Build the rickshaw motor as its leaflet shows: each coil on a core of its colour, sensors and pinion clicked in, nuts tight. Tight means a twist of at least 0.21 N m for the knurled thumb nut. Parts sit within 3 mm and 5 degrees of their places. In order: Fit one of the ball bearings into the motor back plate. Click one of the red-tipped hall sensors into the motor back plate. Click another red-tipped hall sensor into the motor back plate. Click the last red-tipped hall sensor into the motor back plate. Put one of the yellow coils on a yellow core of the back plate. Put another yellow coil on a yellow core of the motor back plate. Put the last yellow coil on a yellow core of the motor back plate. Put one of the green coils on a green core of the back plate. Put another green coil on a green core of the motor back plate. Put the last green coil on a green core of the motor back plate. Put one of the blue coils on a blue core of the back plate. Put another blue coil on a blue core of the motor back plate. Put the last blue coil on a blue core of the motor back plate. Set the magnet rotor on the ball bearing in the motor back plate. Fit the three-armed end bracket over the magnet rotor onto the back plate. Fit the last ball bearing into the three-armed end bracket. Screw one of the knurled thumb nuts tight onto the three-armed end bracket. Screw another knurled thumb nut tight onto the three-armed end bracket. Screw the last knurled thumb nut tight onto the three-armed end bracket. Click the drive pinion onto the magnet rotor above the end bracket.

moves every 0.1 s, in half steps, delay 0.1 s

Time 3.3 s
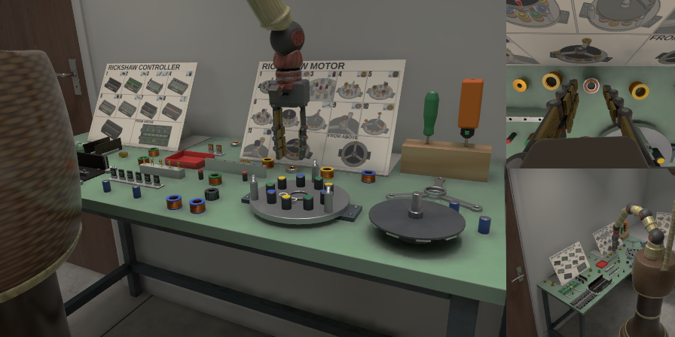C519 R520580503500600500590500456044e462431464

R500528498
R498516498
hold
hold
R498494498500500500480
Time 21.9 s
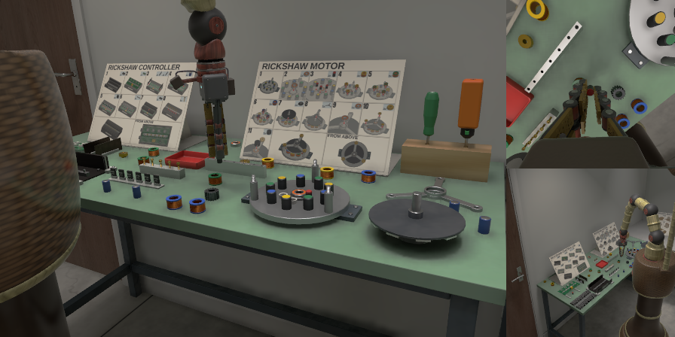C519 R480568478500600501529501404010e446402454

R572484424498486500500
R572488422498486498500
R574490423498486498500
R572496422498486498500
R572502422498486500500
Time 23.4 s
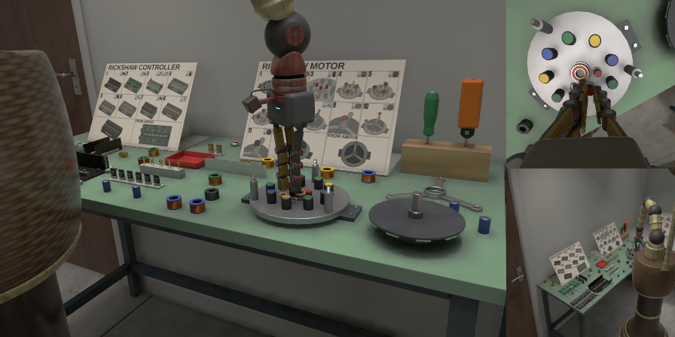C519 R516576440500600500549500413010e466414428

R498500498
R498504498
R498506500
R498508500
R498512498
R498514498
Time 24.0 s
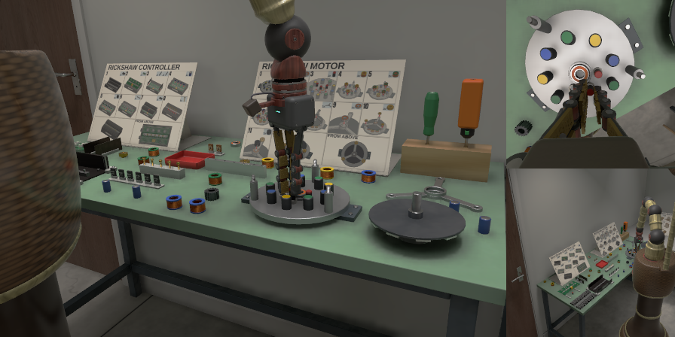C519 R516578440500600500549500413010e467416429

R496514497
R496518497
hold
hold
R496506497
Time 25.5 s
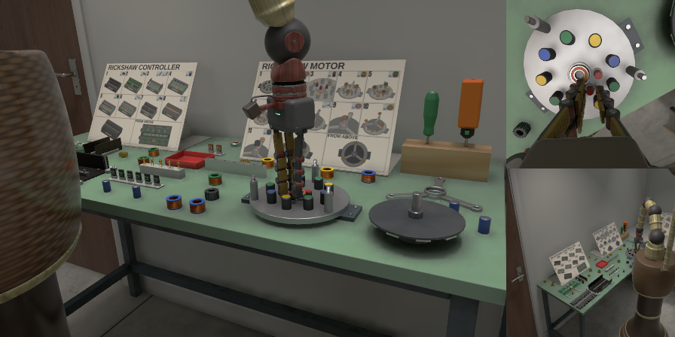C519 R516578440500600500549500413020e467416429

hold
hold
hold
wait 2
R498482498
R498466498
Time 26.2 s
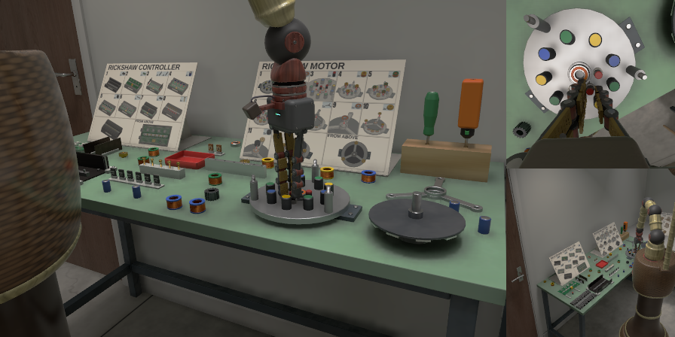C519 R516578440500600500549500413015e467416429

R498450498
R494446499
R489458504
R479476512500500500509
R458482527
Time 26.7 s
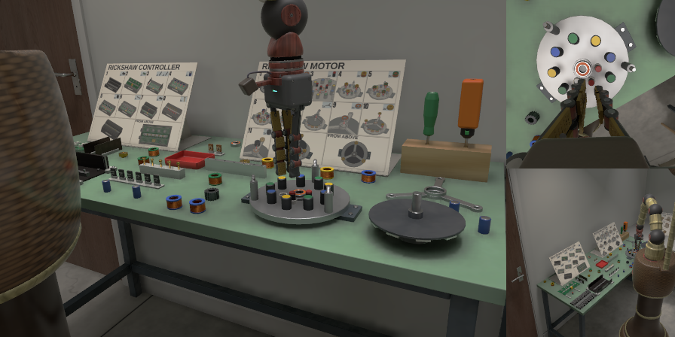C519 R514567441500600500549500413015e462407429

R437476543
R418474553
R411472558
R409472558
R411474558
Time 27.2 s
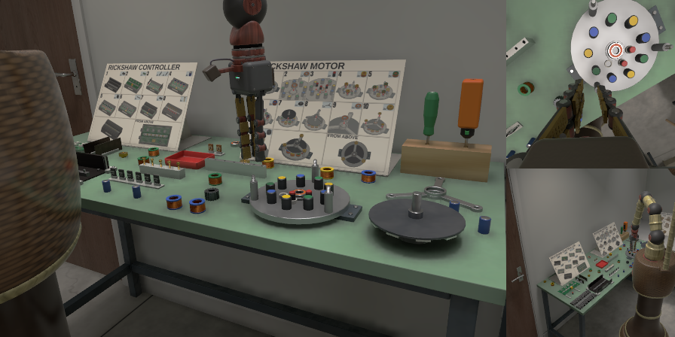C519 R493561456501600499549499413024e450397439

R411474558
R411474558502500502500
R409476558502494502500
R411476558502486502500
R411476558502476502500
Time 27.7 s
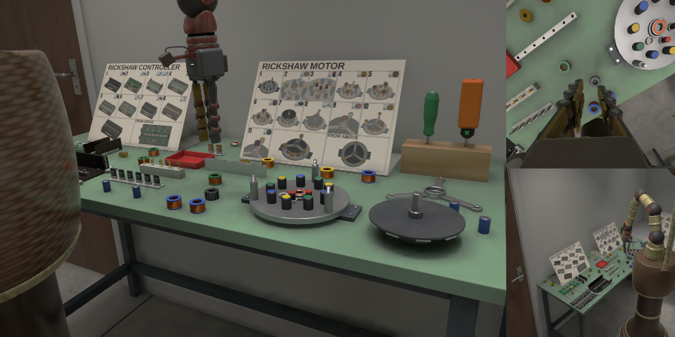C519 R470555472501600499553499415024e435389449

R411478558502470502500
R409480560502466502500
R409482560502466502500
R409482560502466502500
R409484560502466502500
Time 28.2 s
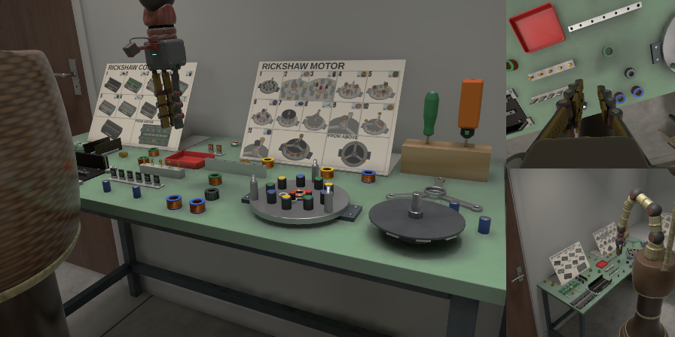C519 R446550489501600499576499435024e419383459

R409488560502466502500
R407490559500466502500
R407494559500466502500
R409496562502466502500
R409500560501466504500
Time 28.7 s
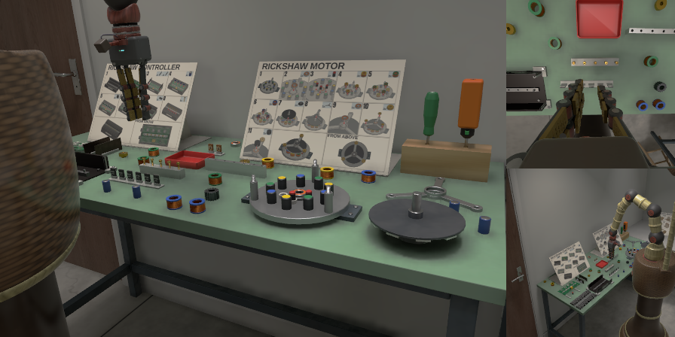C519 R422548506501600499592498461024e403383468

R409502560502466502500
R407504559502466502500
R407502561502466502500
R407502561502464502500
R409502562502466502500
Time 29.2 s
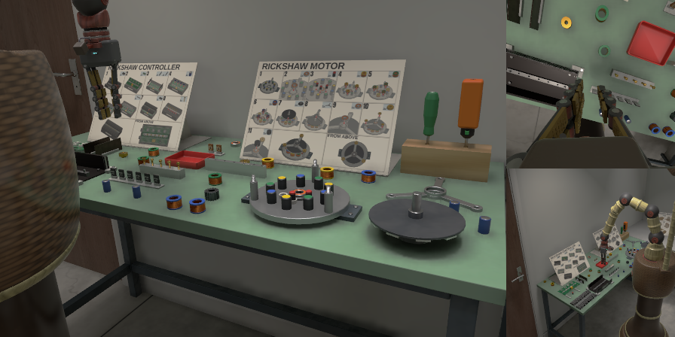C519 R397550523501600499600499492024e388386477

R409500560502466502500
R409496562502466502500
R409496562502466502500
R409496562502468502500
R411494562502476502500
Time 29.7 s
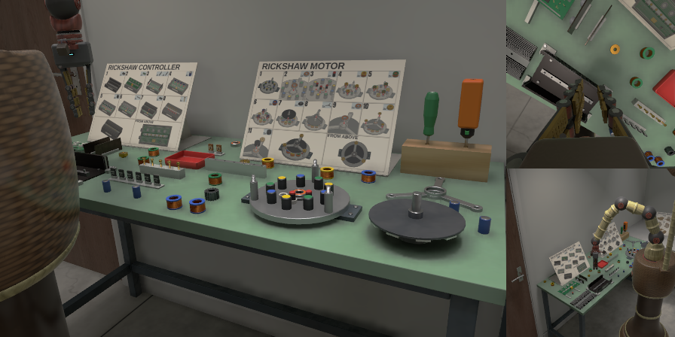C519 R373550540501600500597499523024e374390485

R411494562500484502500
R411492562
R411492560502498502500
R411492560
R413496561
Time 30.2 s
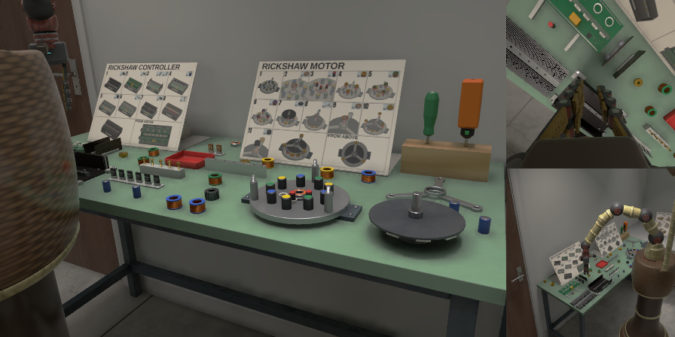C519 R348549557501600499595499530024e360397492

R413500561
R415508561
R417518559
R420532556
R432554546
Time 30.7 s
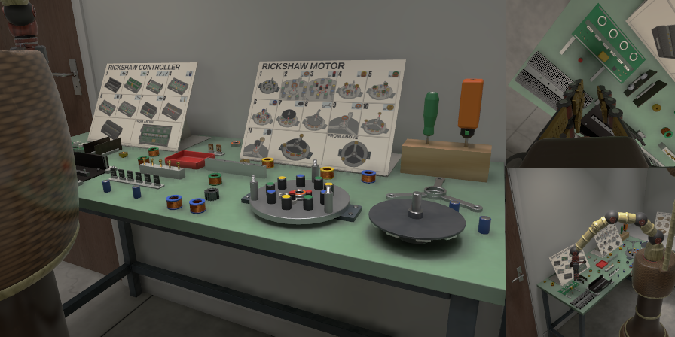C519 R327552573501600499595499530024e350408498

R451576533
R476588518
R493588505
R502568498
R505542497
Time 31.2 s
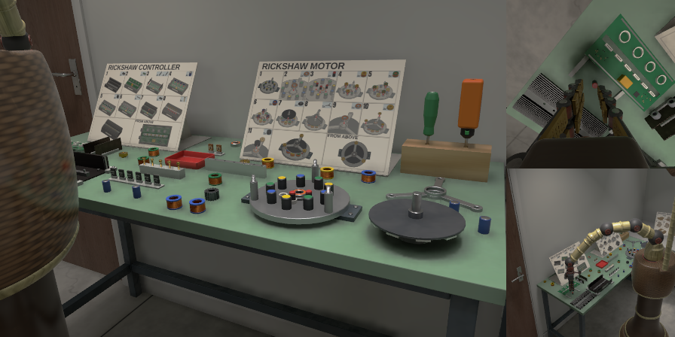C519 R317574579501600499595500530024e342430506

R505514497
R505504495
hold
hold
hold
hold
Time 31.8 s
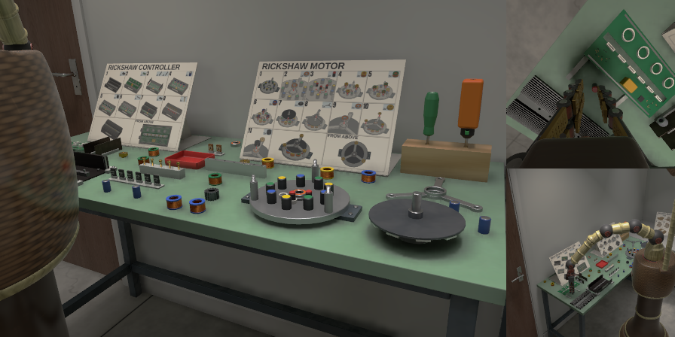C519 R318578579500600500595500530024e342434507

hold
R504496499
hold
R505496497
hold
hold
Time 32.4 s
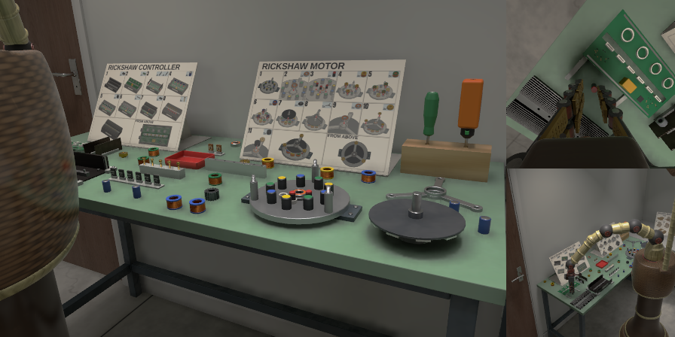C519 R318578579500600500595500530024e342434507

R505496497500512500500
R507498495500524500500
R509500496500530500500
R511500496500530500500
R511500496500530500500
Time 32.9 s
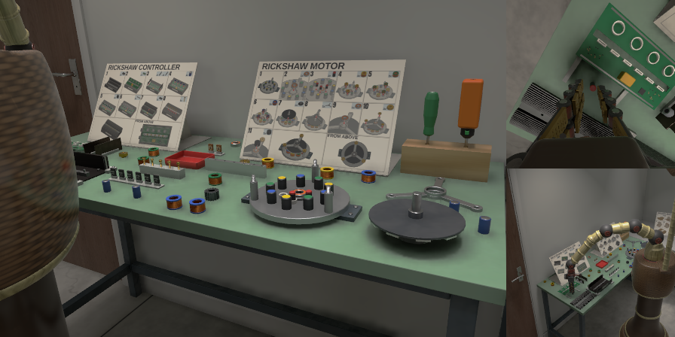C519 R320579579501600500599499510024e343434507

R509500496500528502500
R505508495502516502500
R503518496502506500500
R502524498
R502520500
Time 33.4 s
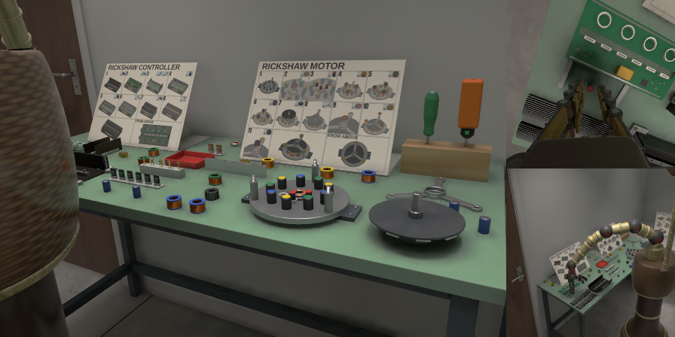C519 R320583578500600500600500497024e343437508

R502510498
hold
hold
R503494496500500500476
hold
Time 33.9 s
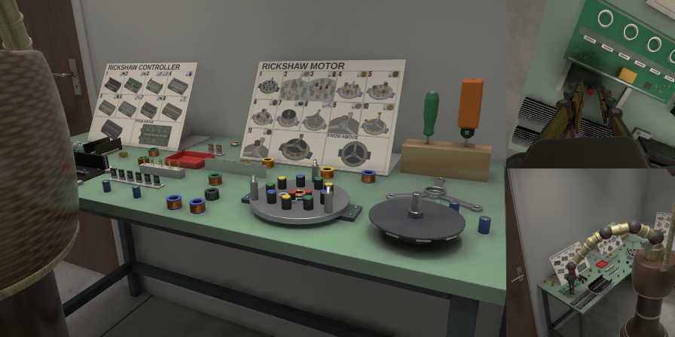C519 R321585578500600500600500497024e343438508

hold
hold
hold
R502496498
hold
hold
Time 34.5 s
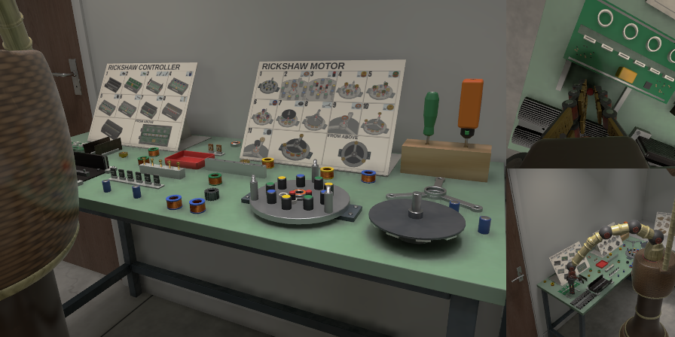C519 R321585578500600500600500497011e343438508

hold
hold
hold
hold
R502482498
R502462498
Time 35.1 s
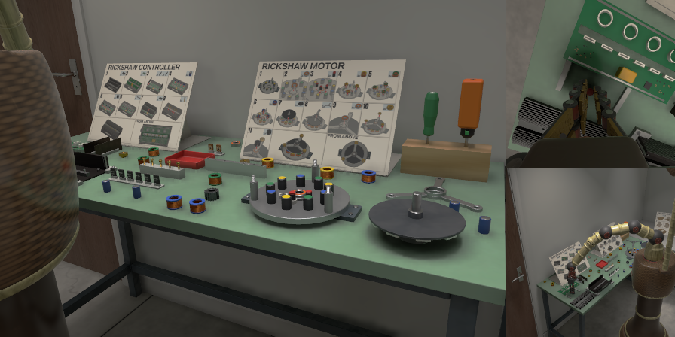C519 R321585578500600500600500497010e343439508

R502432498
R508412491
R528404481
R554416466
R574436453
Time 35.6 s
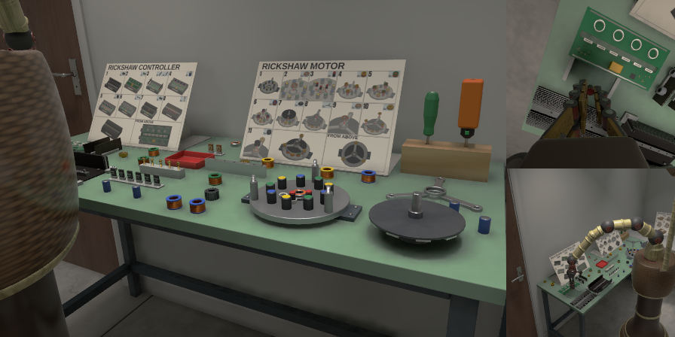C519 R324565576500600501600500497010e348418502

R586456445
R593472441
R593482439
R593488439498502500500
R593490439498506500500
